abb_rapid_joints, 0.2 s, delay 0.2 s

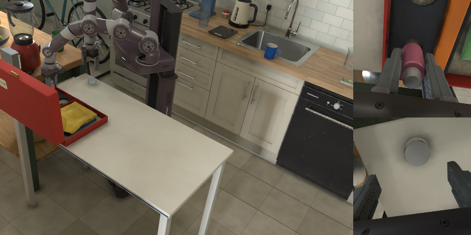R joints -17 18 33 127 2 2 -11, 289 -119 927, -1 0 -100, -43 90 0, 94. L joints -25 68 8 59 -1 46 -39, 542 -35 878, 1 1 -100, 91 42 1, 31. Torso joints 774. Base. Camera 905 1857 2048, -45 -68 -58, -87 47 12
T_ROB_R: MoveAbsJ [-17.1,18.1,33.2,126.7,2.4,2.3,-10.8], vmax, fine, tool0;
T_ROB_R: g_MoveTo 94.0;
T_ROB_L: MoveAbsJ [-25.1,67.5,7.7,58.6,-0.7,45.8,-39.3], vmax, fine, tool0;
T_ROB_L: g_MoveTo 30.8;
Set_torso [773.6];
Set_base [0.0,0.0,0.0];

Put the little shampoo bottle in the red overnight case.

T_ROB_R: MoveAbsJ [-17.1,18.1,33.3,126.7,2.5,2.3,-11.0], vmax, fine, tool0;
T_ROB_L: MoveAbsJ [-25.3,68.4,7.7,57.9,-0.6,45.2,-39.3], vmax, fine, tool0;
T_ROB_L: g_MoveTo 25.1;
